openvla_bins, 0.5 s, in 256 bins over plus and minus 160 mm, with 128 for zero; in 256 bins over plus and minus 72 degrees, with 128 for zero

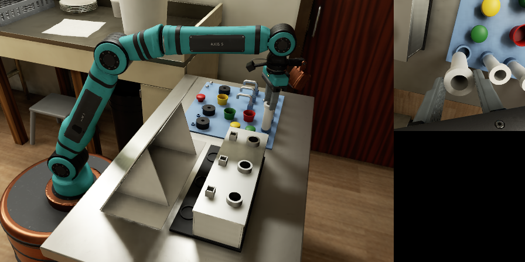R 253 -97 1129, -3 81 58, -17 -58 80, 40. Base. Camera 748, 3 -81 -58

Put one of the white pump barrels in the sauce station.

107 132 41 128 139 134 69 128 128 128
